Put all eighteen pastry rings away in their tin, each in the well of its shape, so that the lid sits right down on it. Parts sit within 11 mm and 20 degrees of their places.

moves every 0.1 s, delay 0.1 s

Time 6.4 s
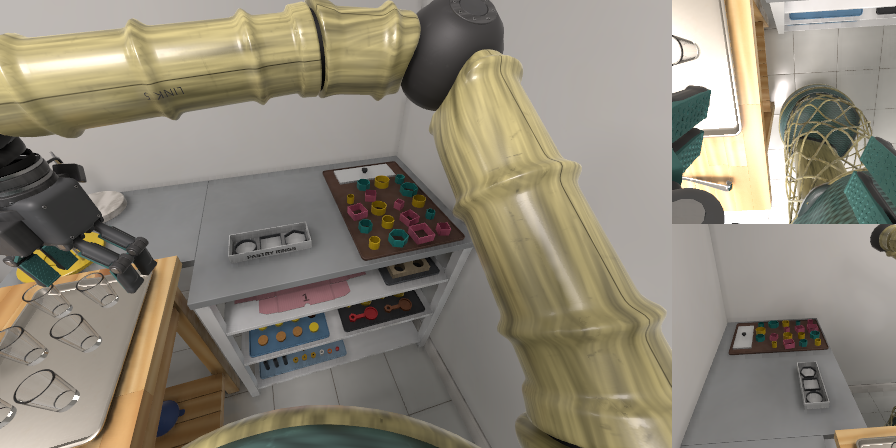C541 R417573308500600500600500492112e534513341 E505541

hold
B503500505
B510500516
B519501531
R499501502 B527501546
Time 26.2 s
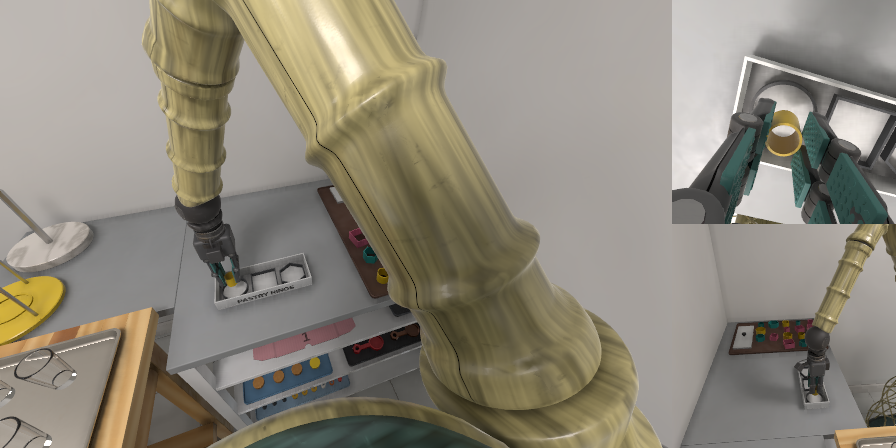C541 R427640361500600500595500532026e483484319 E476541

R500505500
R500505500
R500505500
R500504500
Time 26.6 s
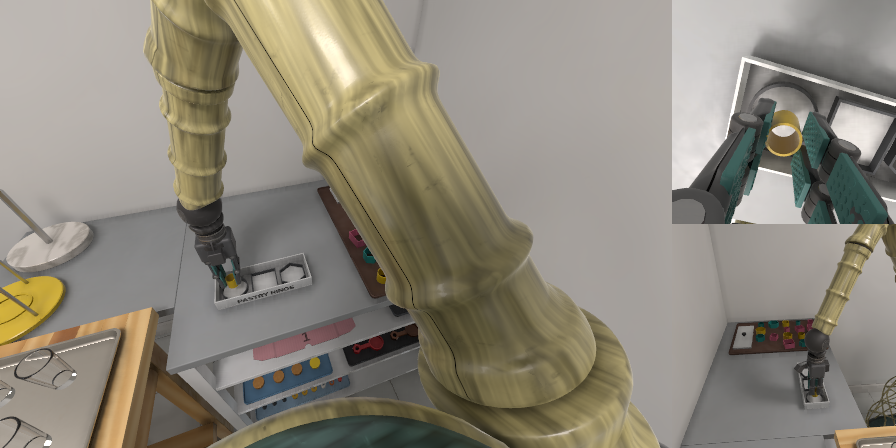C541 R427642362500600500595500532026e482485320 E476541

R500504499
R500504499
R500504500
R500504500
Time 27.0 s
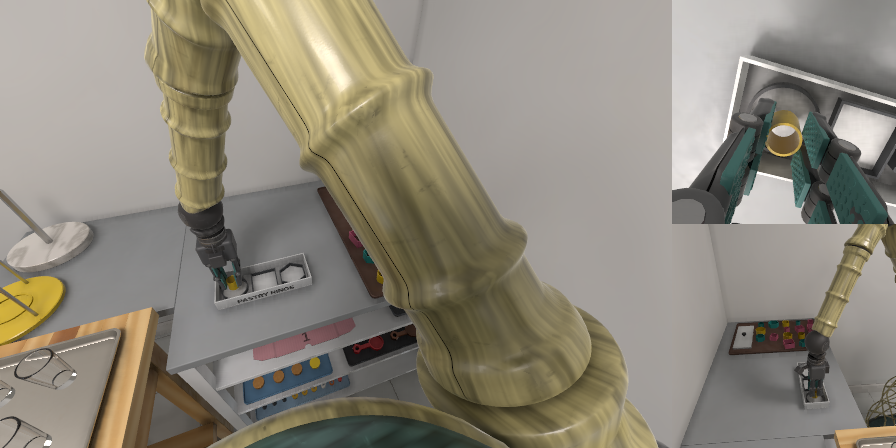C541 R427644362500600500595500532026e481487321 E476541

R500504500
R500505500
R500505500
R500505500
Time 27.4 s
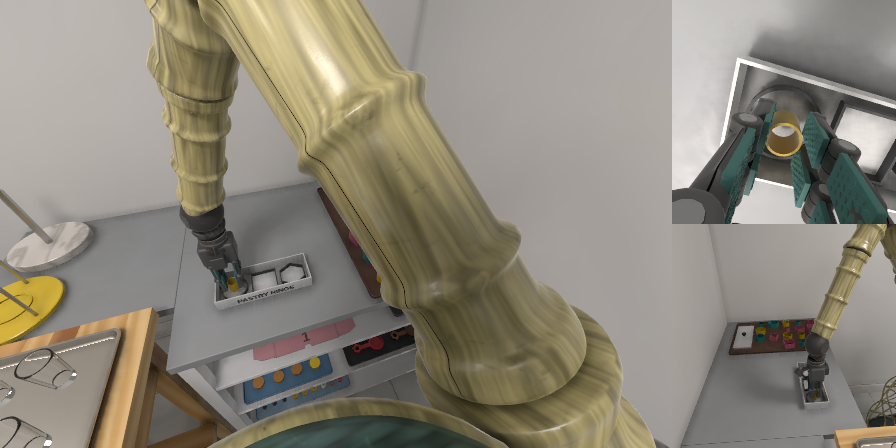C541 R427646362500600500595500532026e480488321 E476541

R500505500
R500505500500500500510
R500503500500500500507
hold
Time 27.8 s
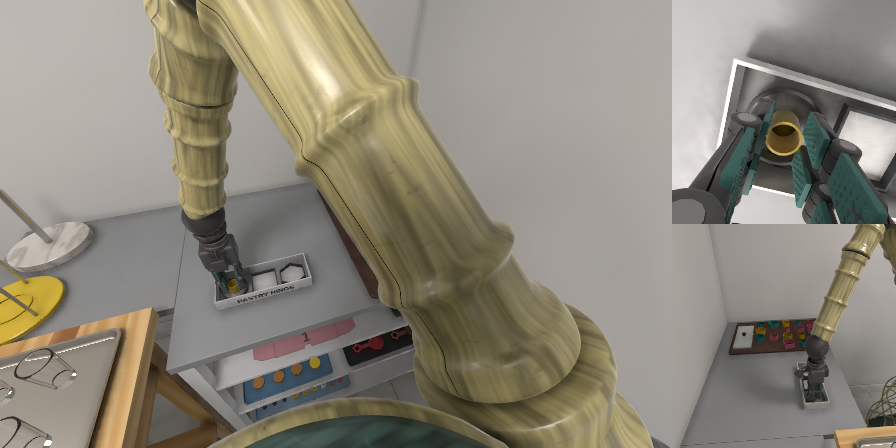C541 R427648362500600500595500532036e479489322 E476541

hold
hold
hold
R500493499
R503485500500501500500
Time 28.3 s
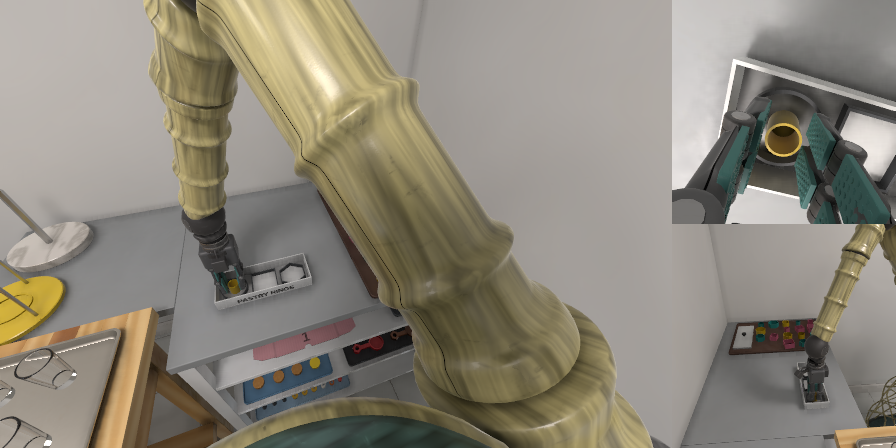C541 R427648362500600500595500532033e479489322 E476541

R516484504500504500500
R531487509500508500508
R543491514500511500500
R550493516500512500500
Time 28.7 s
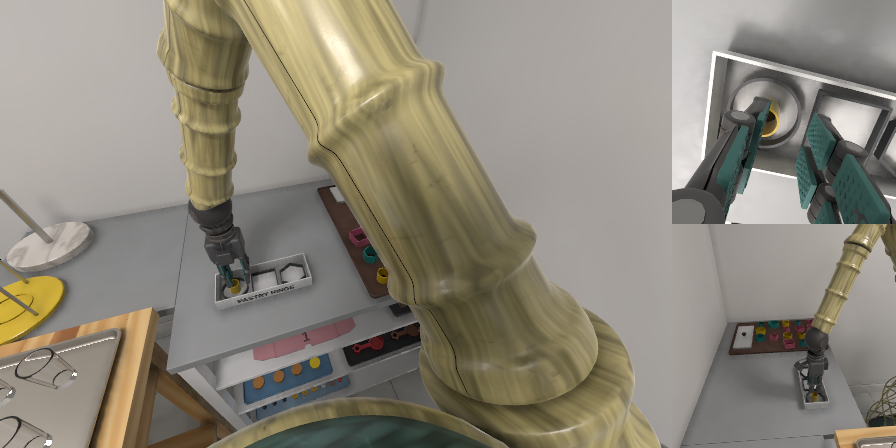C541 R436642364500600500597500524041e488482322 E476541

R552494516500512499500
R552496516500513499500
R551497516500513499500e528491509
R552497516500513499500
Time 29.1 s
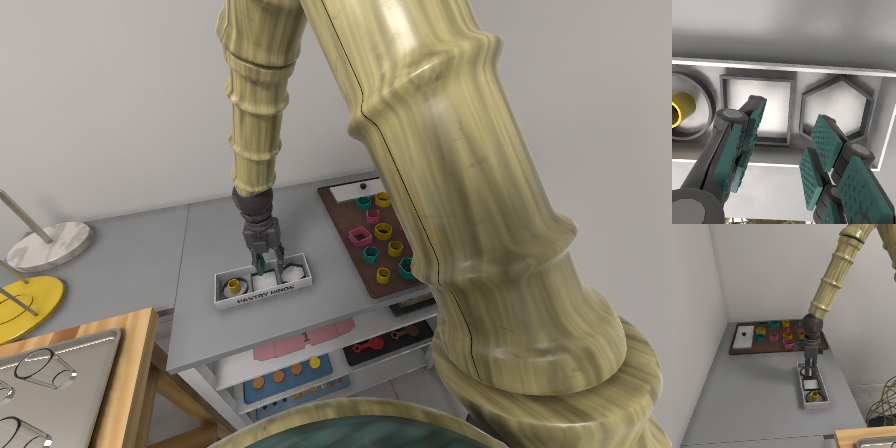C541 R459639372500600500600500505041e501478326 E476541

R552497516500513500500
R552497516500513500500
R552498516500513499500
R551498516501513499500
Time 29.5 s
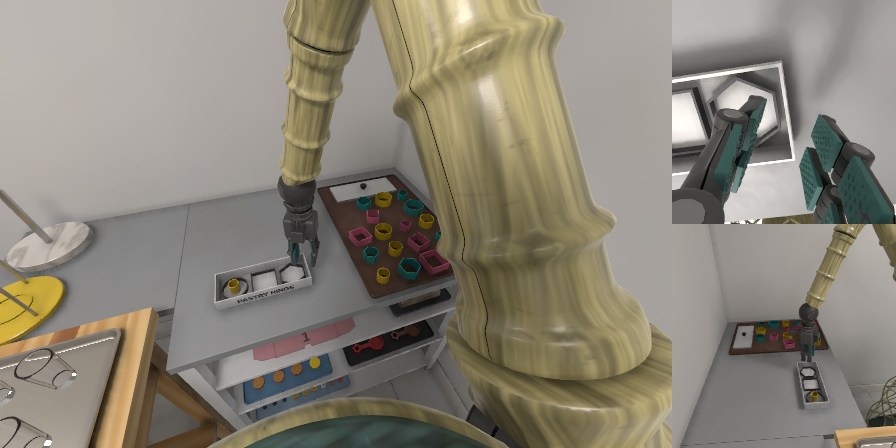C541 R483638380499600499599501484041e514475330 E476541

R552498516501513499500
R551498516500512499500
R552499517500513499500
R552500517500513499500
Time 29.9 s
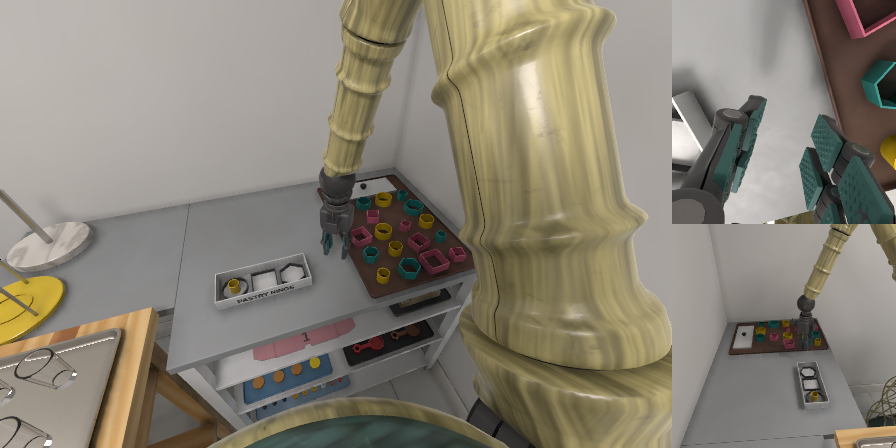C541 R506637387499600500594501465041e527474334 E476541

R552499516500513499500
R552499516500513499500
R552499517500513499500e528503508
R551499517500513499500e528503508
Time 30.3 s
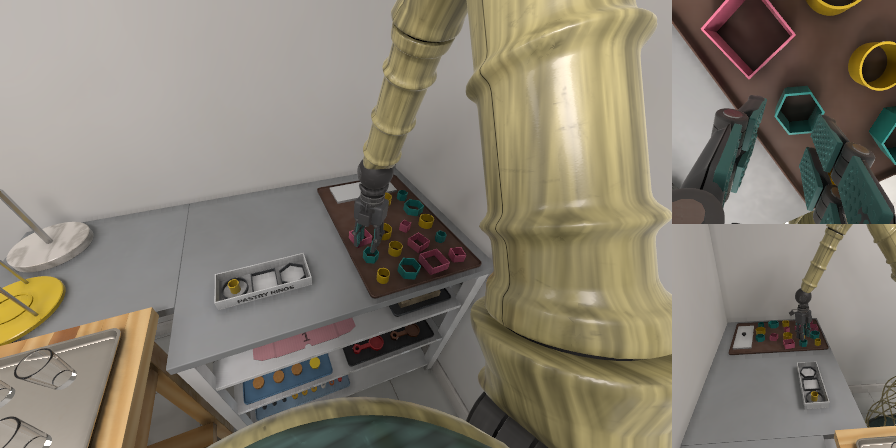C541 R526637394500600500586500449041e536475336 E476541

R551500517500513499500
R551500517501513499500
R551500516501513499500
R552500517500513499500
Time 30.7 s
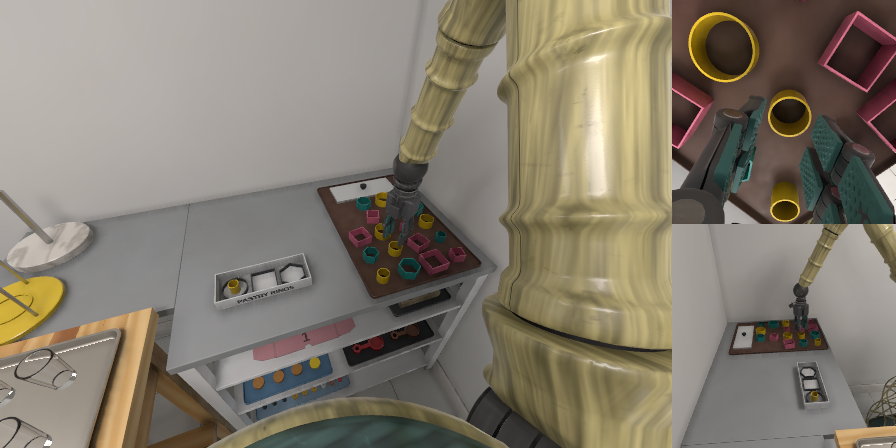C541 R553637402500600500573500431041e552477341 E476541

R552501517500513499500
R552502517500513499500
R550502516500512499500
R545502514501511499500
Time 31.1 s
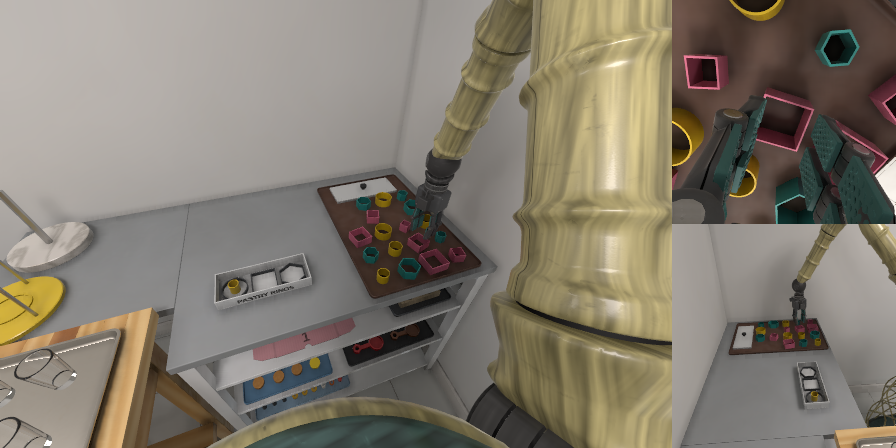C541 R573638409500600499559500419041e561481343 E476541

R533503511501508499500
R520503507500505499500
R509501503
hold
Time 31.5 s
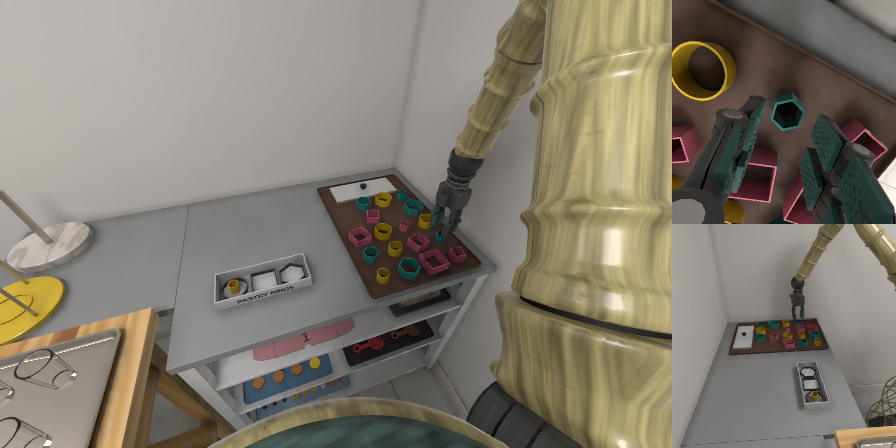C541 R589639415500600499548499412041e568485347 E476541

hold
hold
R499500500
hold
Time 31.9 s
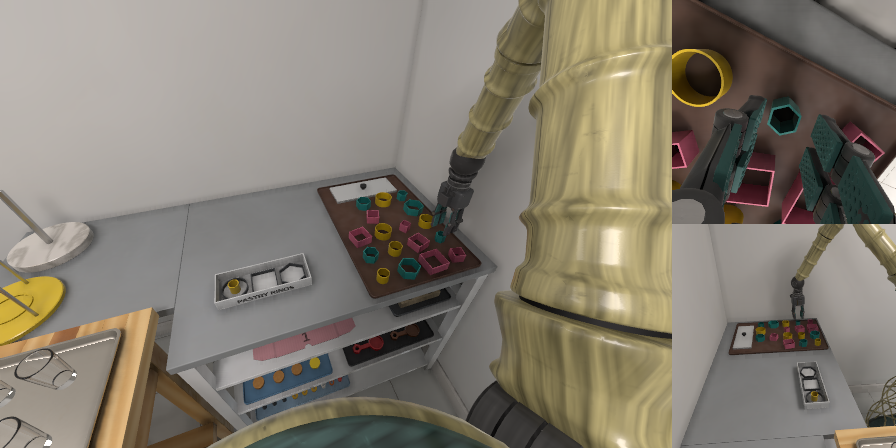C541 R589639415501600500548499412041e567485347 E476541

hold
R499499500
hold
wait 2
R501504500500501500500
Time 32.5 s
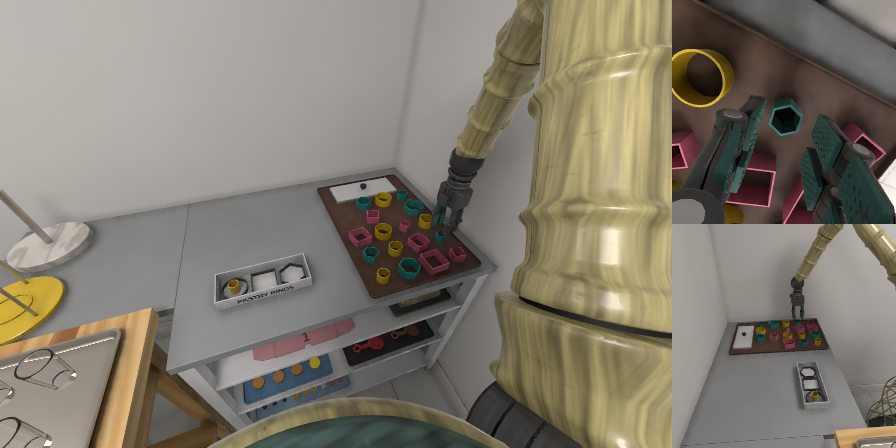C541 R589639415501600500548499412041e567485347 E476541

R502510500
R502515500e510509506
R501517500e510510507
R500513500e504508506
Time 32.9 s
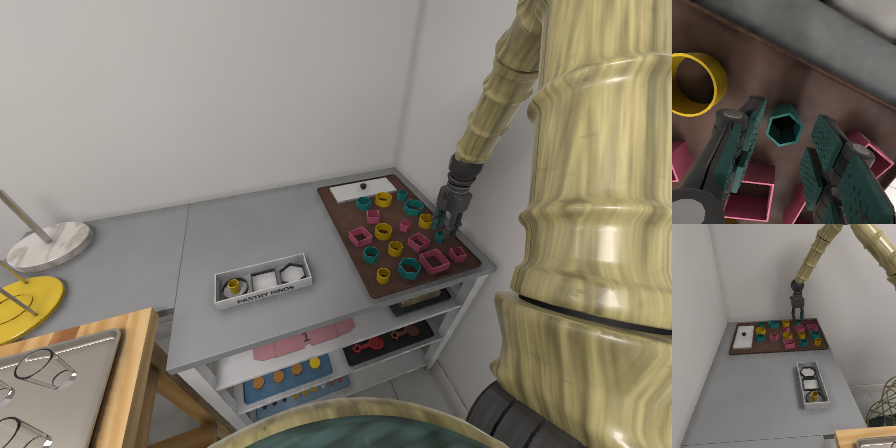C541 R590644415501600499548499412041e569487349 E476541

R499507500e501505504
R499503499e501502502
Re501500501
hold
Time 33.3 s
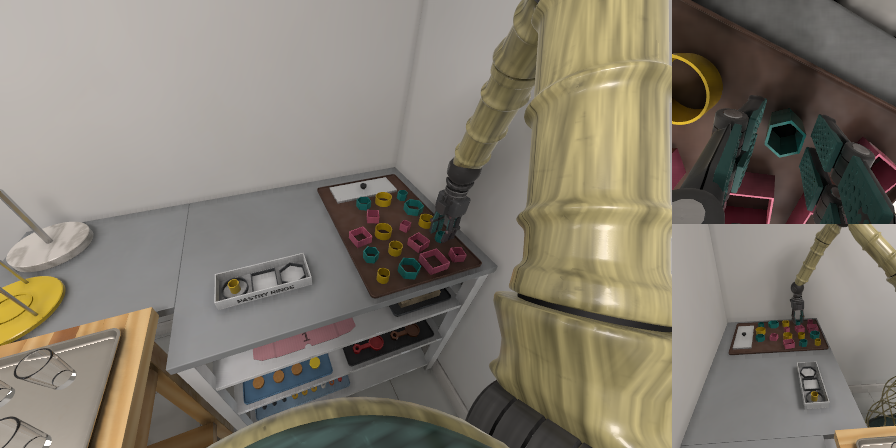C541 R590647415501600500548499412041e570490351 E476541

R500499500500500501484
hold
hold
hold
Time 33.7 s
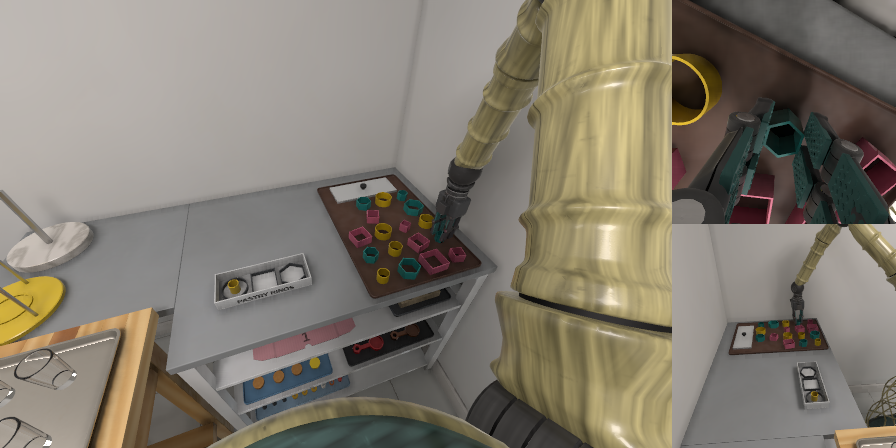C541 R590647415500600500548500412028e572490351 E476541

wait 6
R500499499
hold
hold
hold
R499493500
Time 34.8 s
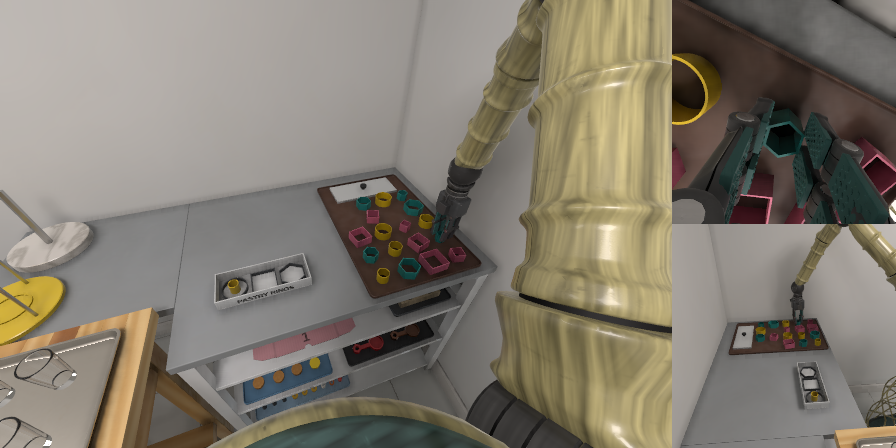C541 R590647415500600500548500412029e572490351 E476541

R499485499
R496477498
R491474497501498500500
R476479492500492500500
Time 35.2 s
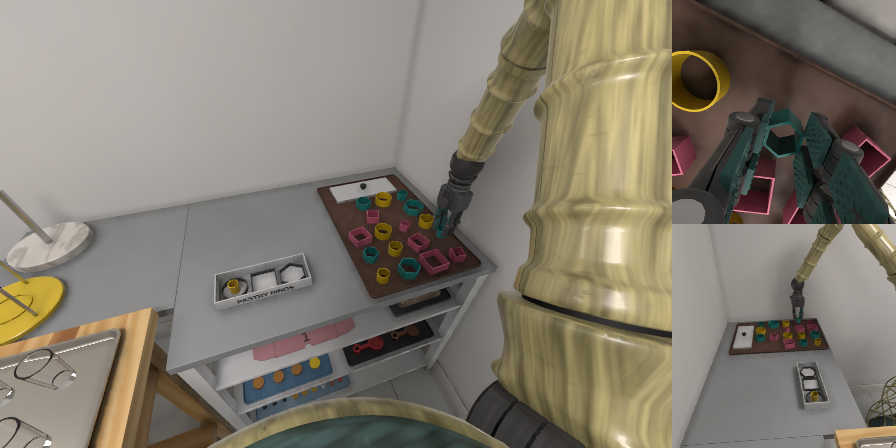C541 R589640414500600500548500412029e570486348 E476541

R462486488500487500500
R454491486500485499500
R450493484500484500500
R450495483499484501500
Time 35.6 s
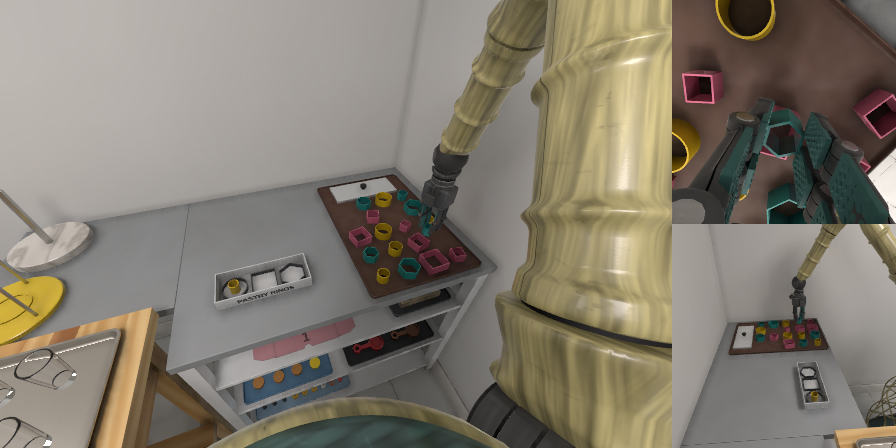C541 R572634409501600500564500423029e562479341 E476541

R451496483499484501500
R451497484500484501500
R450498485500484500500
R449498484500483500500
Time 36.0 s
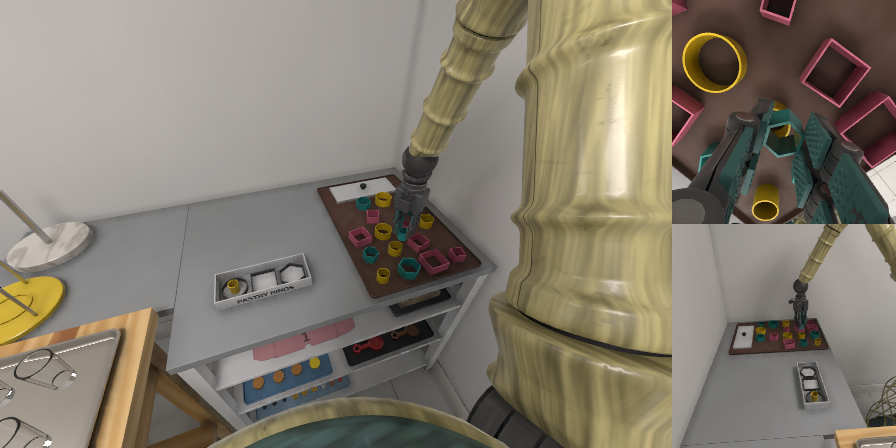C541 R550633402500600500581500441029e552475337 E476541

R450498484500483501500
R450499484500484501500
R451500484500484501500
R450500484499484501500
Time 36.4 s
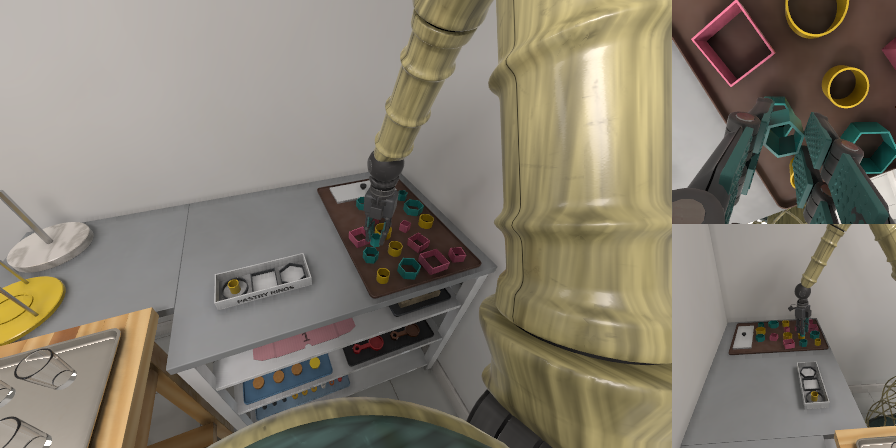C541 R527633394501600501593499464029e540472334 E476541

R450500485499484501500
R451501485500484501500
R450501485500484501500e481501496
R450501484500484501500e481502497
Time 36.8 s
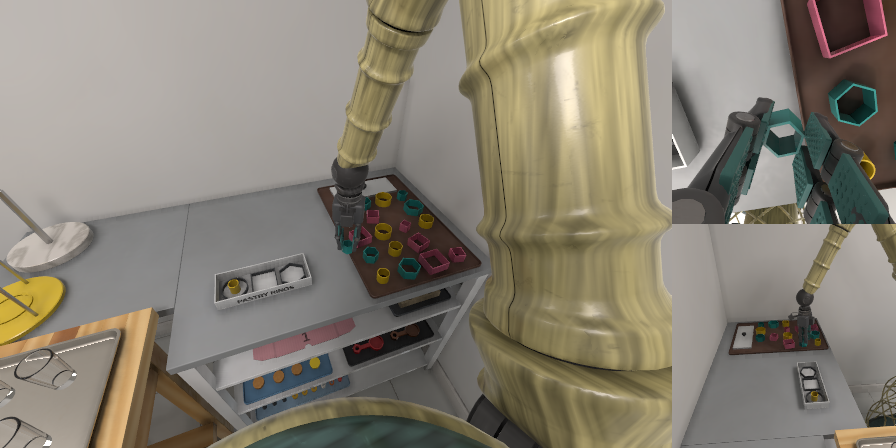C541 R502633386501600500600499491029e527472331 E476541

R451502484500484501500e479503497
R450503485500483500500e477505498
R451504486500484500500e477506499
R453505486500485501500e477507499
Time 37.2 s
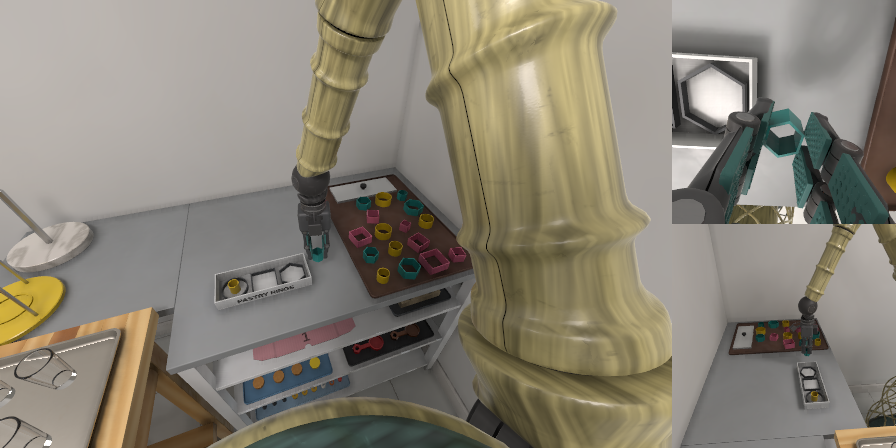C541 R480635379501600500599499516029e516474329 E476541

R457506486499486501500
R469507490499490501500
R482507495500494501500
R493504498
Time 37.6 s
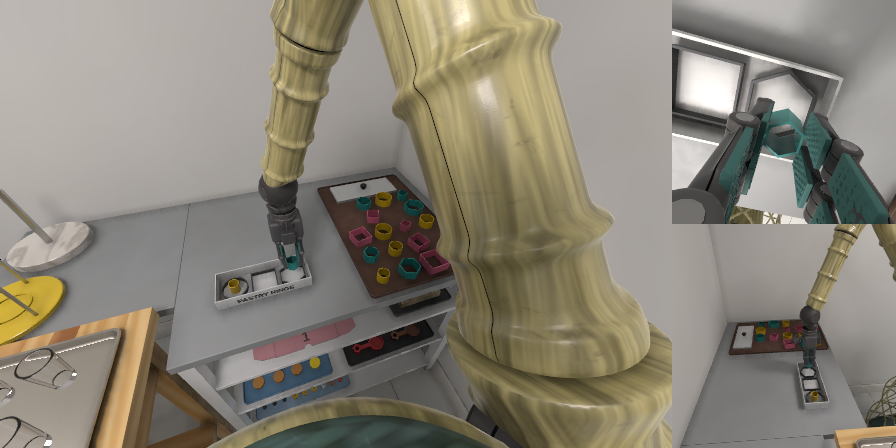C541 R466638375501600500595499532029e509477329 E476541

hold
hold
hold
hold
R501500501
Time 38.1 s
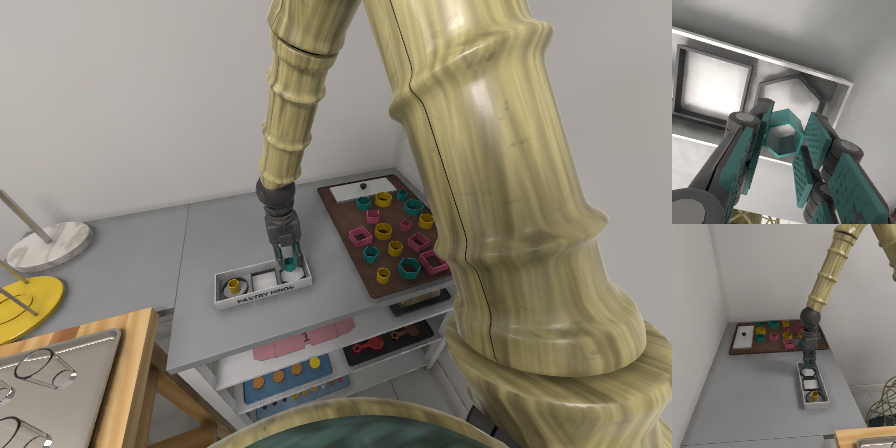C541 R466638374500600500595500532029e508477329 E476541

R501501501
hold
hold
hold
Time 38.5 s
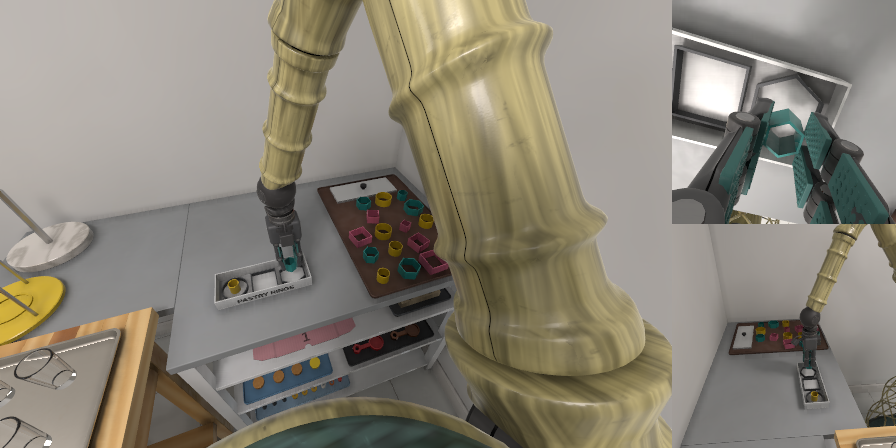C541 R466638375500600500595500532029e508477330 E476541

hold
R500501501
R499503503
R499504502
R500503501
R500504500
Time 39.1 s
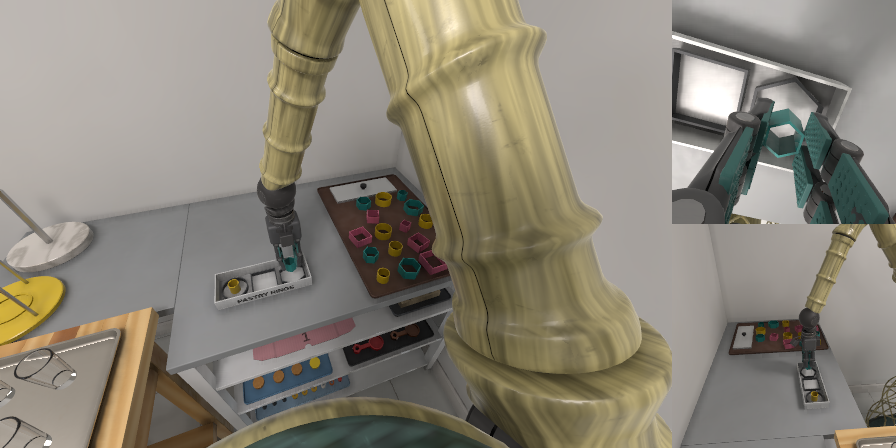C541 R466640375500600500595500532029e508478331 E476541

R500505499
R500505500
R500504500
R500504500
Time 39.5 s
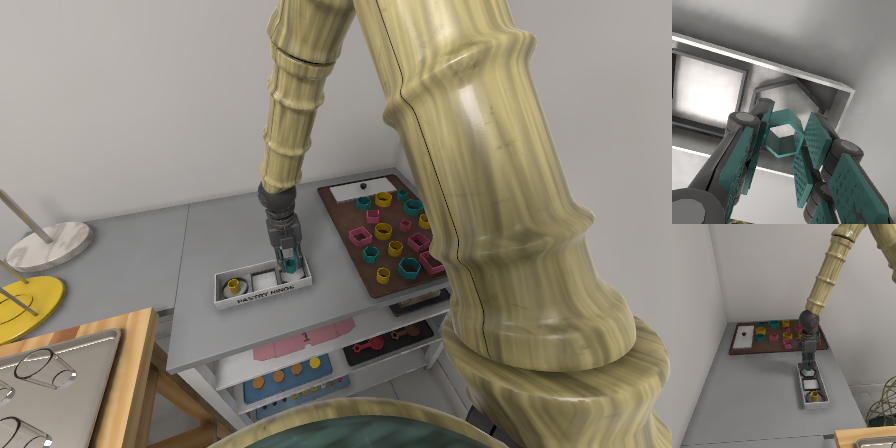C541 R466642376500600500595500532029e507480332 E476541

R500504499
R500504500
R500504500
R500504500
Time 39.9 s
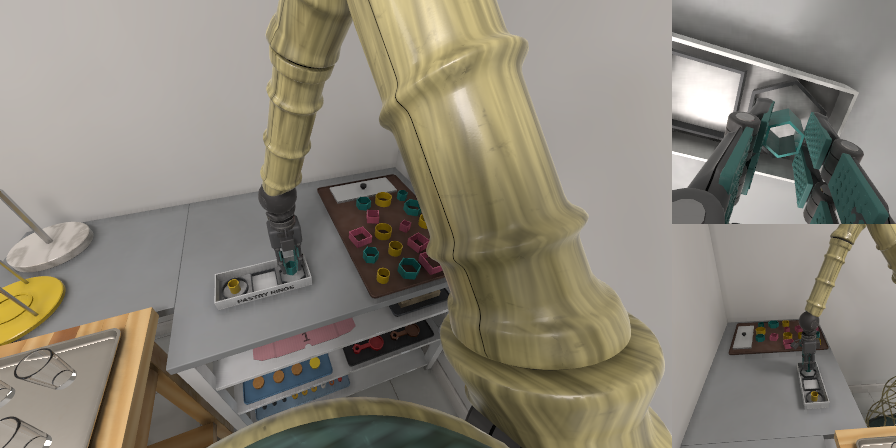C541 R466644376500600500595500532029e506481333 E476541

R500504500
R500505500
R500505499
R500505499
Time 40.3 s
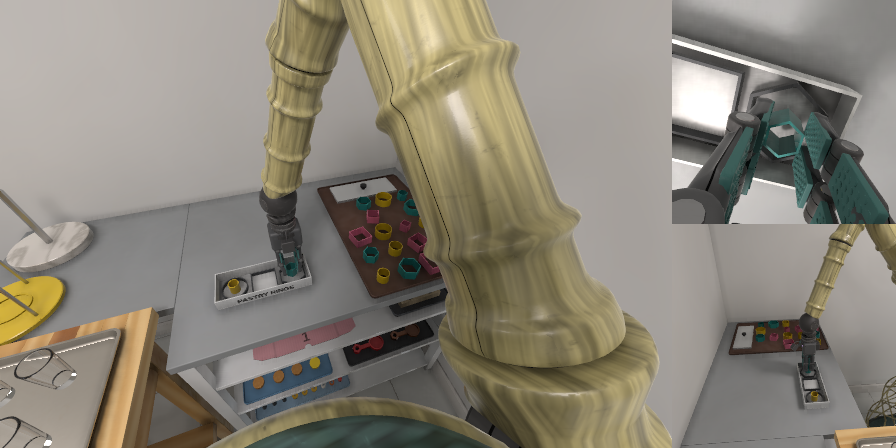C541 R466646376500600500595500532029e505482334 E476541

R500505500500500500510
R500503500500500500505
hold
hold
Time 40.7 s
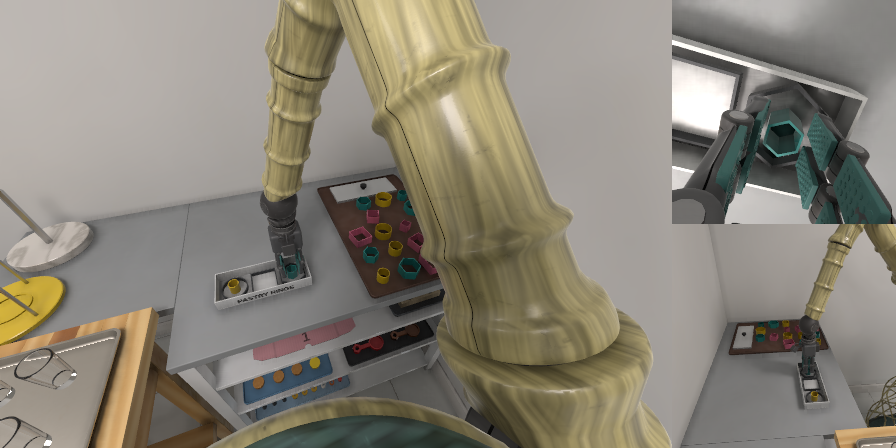C541 R466648375500600500595500532034e504483335 E476541

hold
hold
R500493500
R502485501500501500500
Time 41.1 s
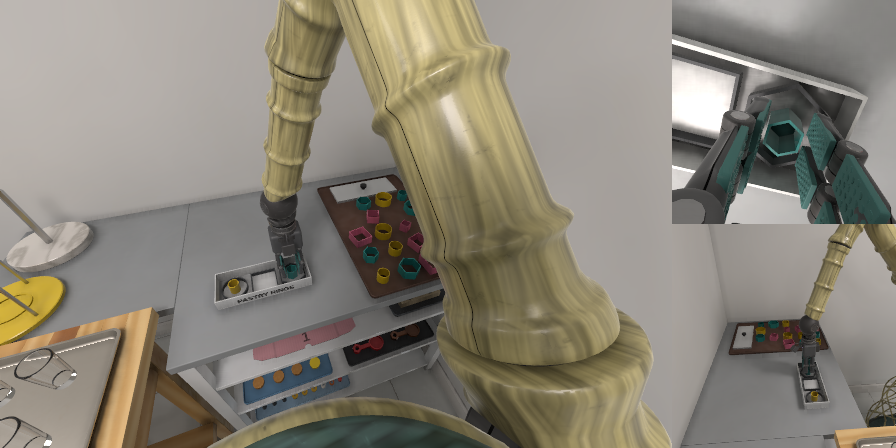C541 R466647375500600500595500532034e504483335 E476541

R514483507500504500500
R529486515500508500507
R540490522500512500500
R546493525500514500500
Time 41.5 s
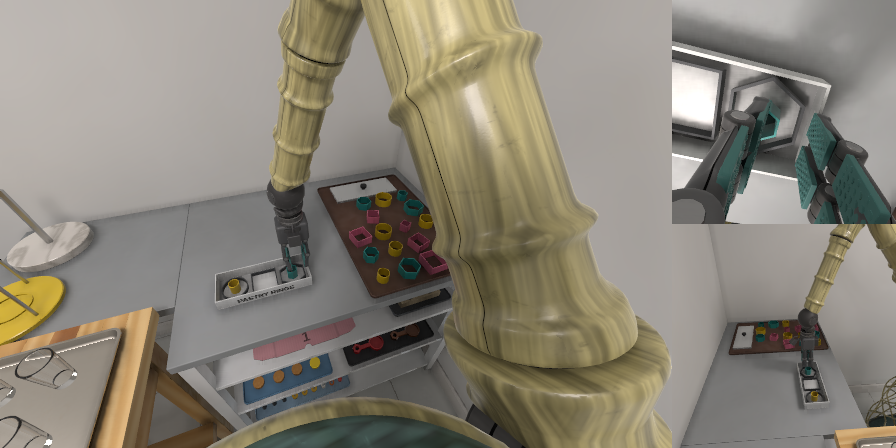C541 R475641380500600500597500524040e514478334 E476541

R547494525500514500500
R548495525500514499500
R548496526500515499500
R548497526500515499500
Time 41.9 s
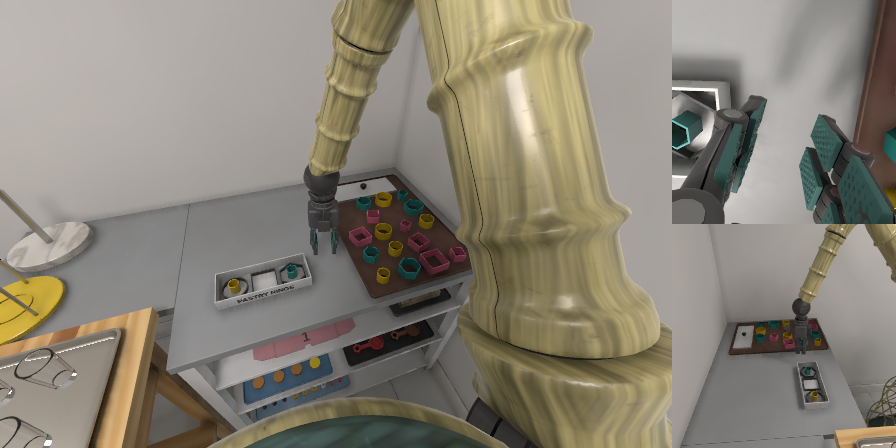C541 R496638392500600500600500502041e526477338 E476541

R548498526500515499500e528503510
R548499526500514499500e528504510
R548499526501514500500e524505509
R548500526501515500500e522505509
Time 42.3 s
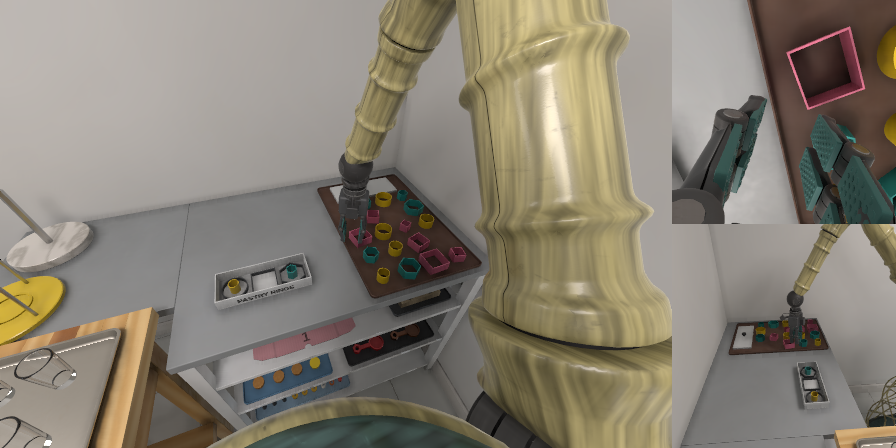C541 R515637403500600499598500482041e537479341 E476541

R548500526500515499500e521507510
R548500526500514499500e521508510
R548500527500514499500e521509510
R547501526500514499500
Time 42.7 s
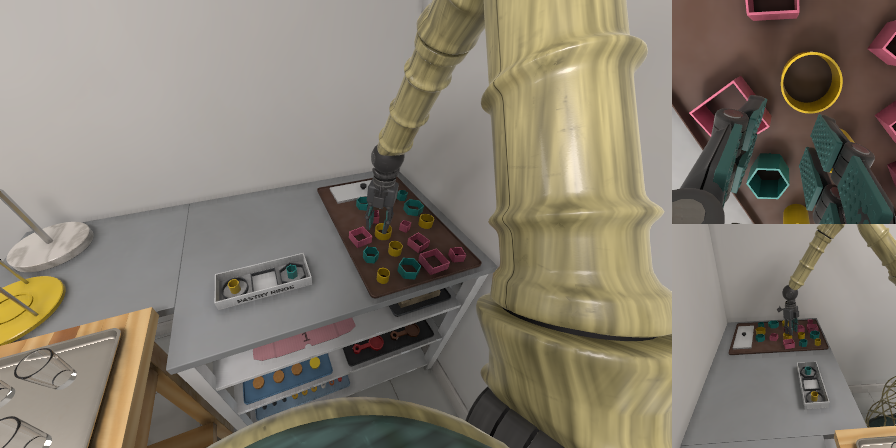C541 R536637414499600500592500461041e548482345 E476541

R545502525501514499500
R542503523501513499500
R532504517501510499500
R519504510500506500500
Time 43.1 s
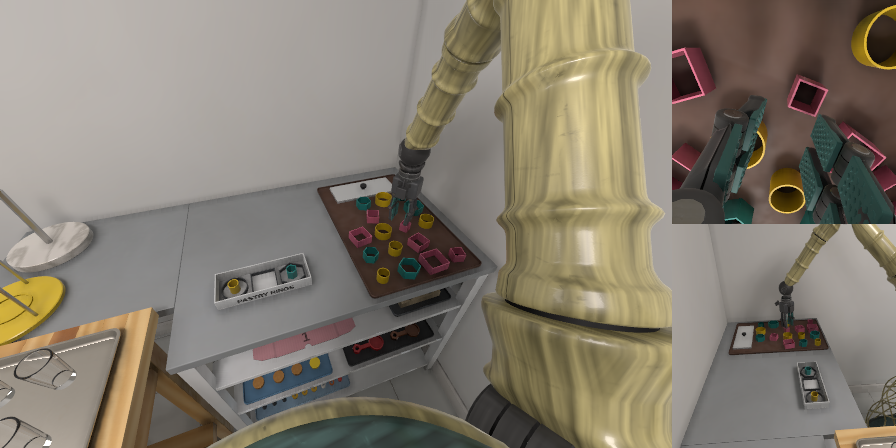C541 R559638427500600500580500441041e558488351 E476541

R507502504
hold
R499499499501500499500
hold
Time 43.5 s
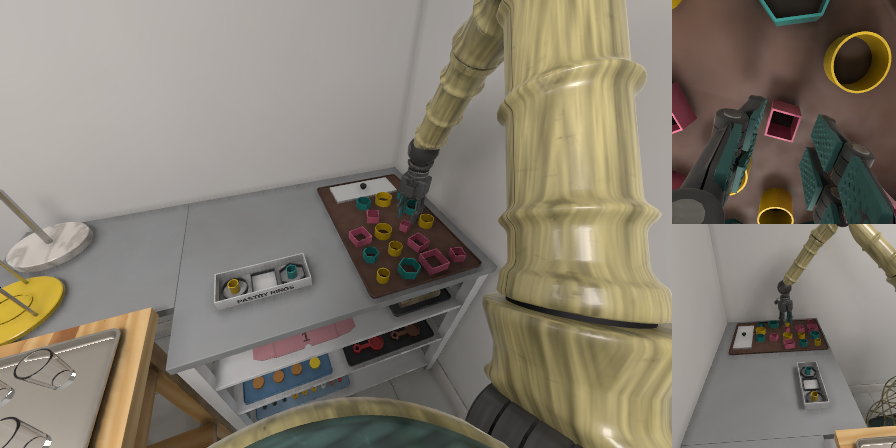C541 R562639429500600500578500438041e558489352 E476541

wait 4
R499499499
hold
hold
R499504499
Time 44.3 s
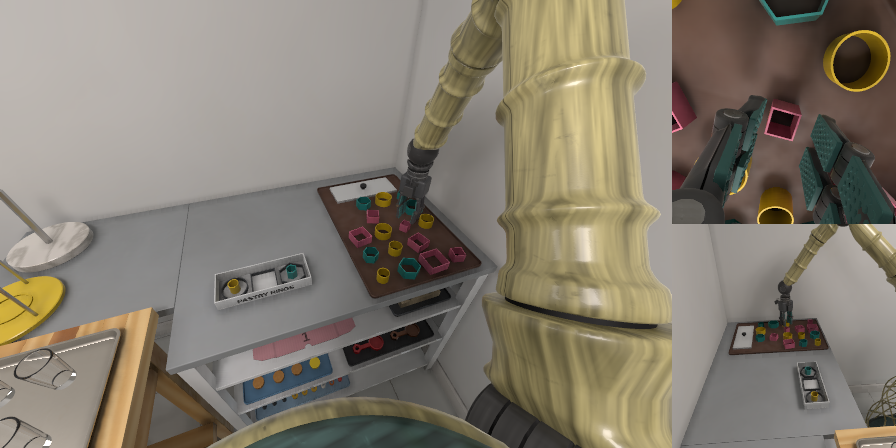C541 R562639428500600500578500438041e558489352 E476541

R499509499
R499514499
R499516500
R500513500
